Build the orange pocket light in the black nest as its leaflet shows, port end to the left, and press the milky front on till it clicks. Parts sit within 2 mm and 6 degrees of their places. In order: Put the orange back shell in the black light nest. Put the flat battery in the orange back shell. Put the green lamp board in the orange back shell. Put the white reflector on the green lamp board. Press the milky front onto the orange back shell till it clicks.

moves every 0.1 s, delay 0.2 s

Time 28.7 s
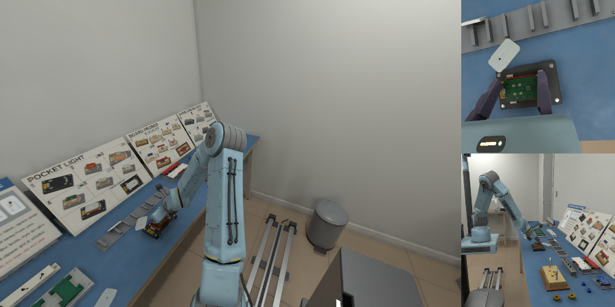C531 R421659385438572531545501590063e498555359

hold
R500504500500500499500
R499507499
R499506499
R500504500
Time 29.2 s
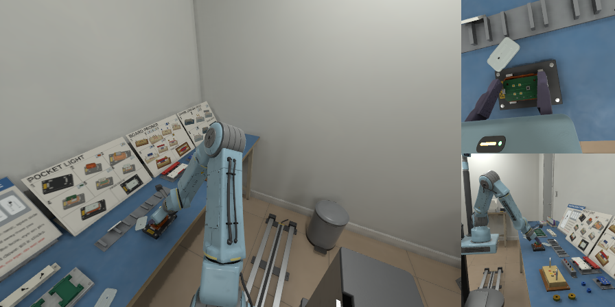C531 R421661385438573530544500590063e497555359

hold
hold
hold
hold
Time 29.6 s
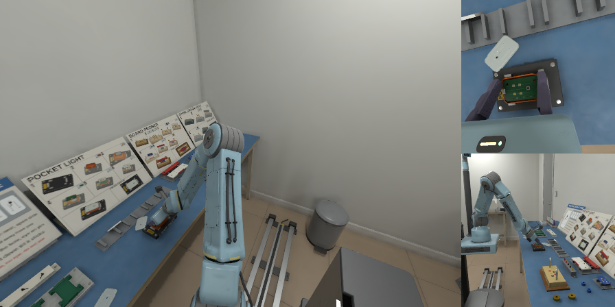C531 R421662385438573530544500590063e496556360

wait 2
R500500501500499499500
hold
R500500500500500500510
R500500499500500500506
hold
R500500500
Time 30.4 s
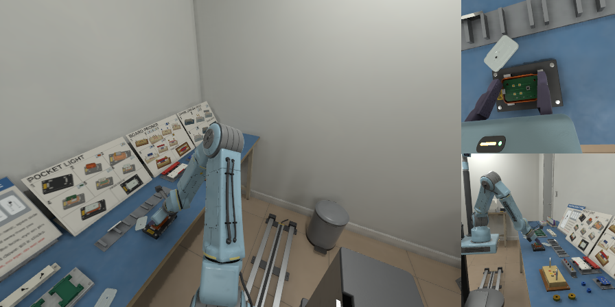C531 R421662385439573530544500590066e496556360

hold
hold
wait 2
R499495500
R496491500499501499493
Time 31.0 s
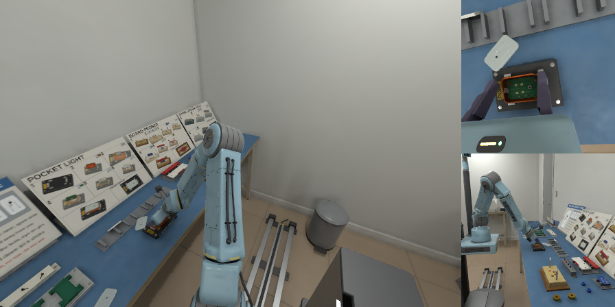C531 R421662385439573530544500590069e496556360

R483488499497501494500
R470489498495501490500
R466492497495501490500
R470497497495502490500
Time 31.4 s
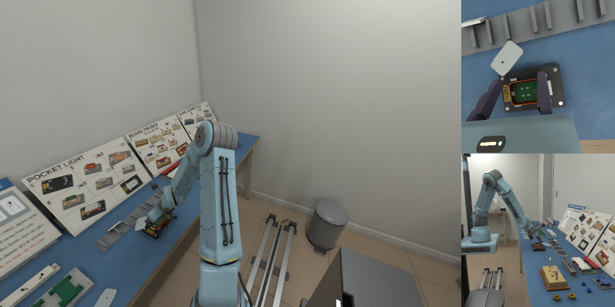C531 R416658385443577528544500590062e491552356

R472500498496502491500
R471500497496501491500
R472500498495501491500e450501474
R470500498495501491500e450504473
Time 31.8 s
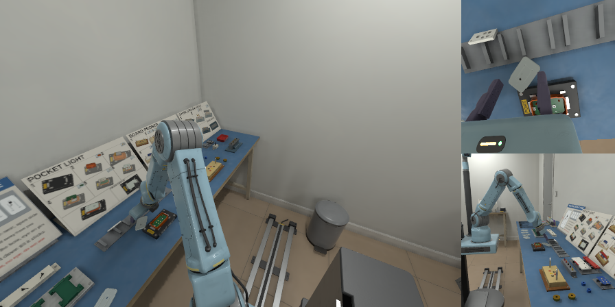C531 R403657384455586523547500588062e469547346

R469501497495501491500e453509476
R471502498495502490500e457512480
R465504497494502488500e454521482
R457509497493502486500e449532485
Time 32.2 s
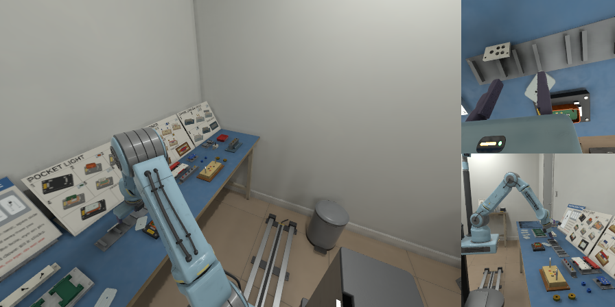C531 R390657383468593517548501588062e448549336

R459511496493502487500e455536491
R468511497495502490500e467532497
R482507499497501494500
R490504499498500497500
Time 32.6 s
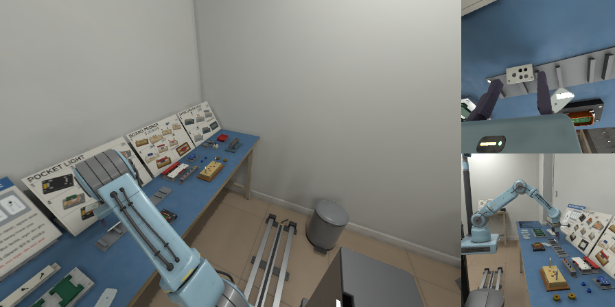C531 R374661382486599508551500586062e429561330

hold
R499501500
hold
hold
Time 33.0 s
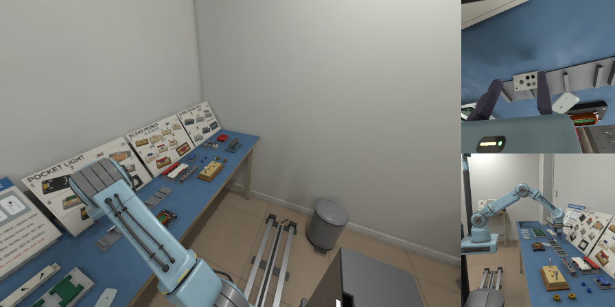C531 R370662382491599505551500586062e423568330

hold
R502500499497500495503
R504502498494500489500
R506505496491500484500
R508506495489499481500
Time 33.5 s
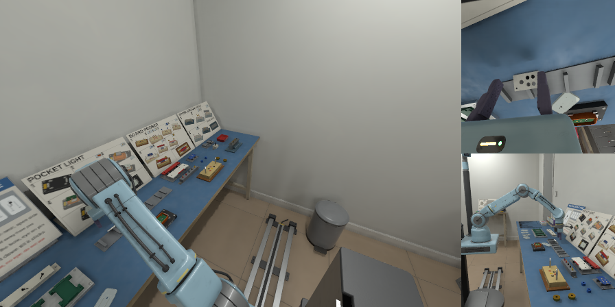C531 R370663382493600504551500586062e422569330

R508506495490499482500
R508507496491499485500
R507506496494500490500
R506505498497500494500
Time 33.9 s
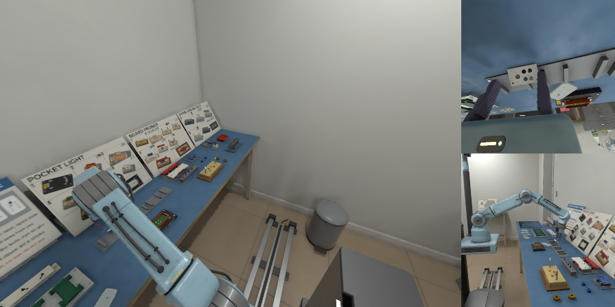C531 R373665380518598490550500586065e417581333

R504503498
R502503499
hold
R500501500500500500483
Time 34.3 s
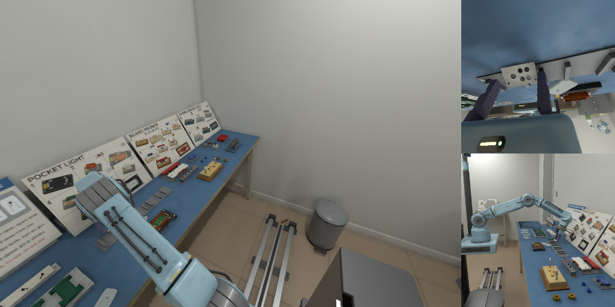C531 R375667379528595484550500587065e415586334

hold
hold
hold
hold
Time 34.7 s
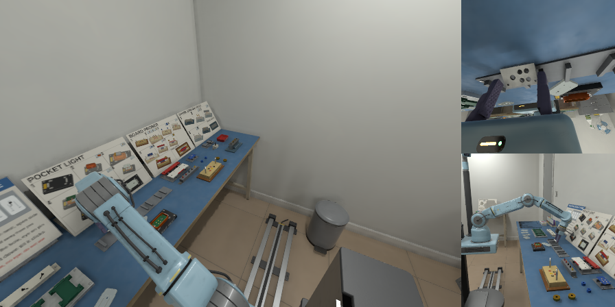C531 R375667379528595484550500587058e415586334

hold
R500500499500500500491
hold
R500500500
